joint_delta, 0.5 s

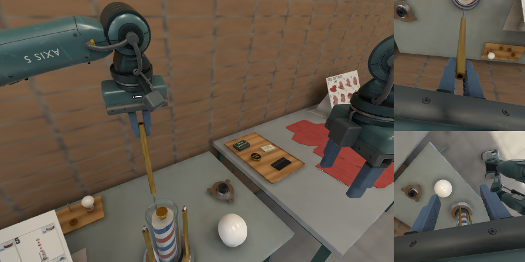R joints -1 140 5 124 -45 66 123, 330 -310 431, -1 0 -100, -100 9 1, 64. L joints 109 21 -87 90 -85 99 83, 489 62 462, 21 6 -98, -25 97 0, 13. Torso joints 454. Base. Head -8 32. Camera 118 -12 684, 84 -12 -53, -14 -99 0

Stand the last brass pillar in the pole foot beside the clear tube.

L492503495508493492505497 B500500500
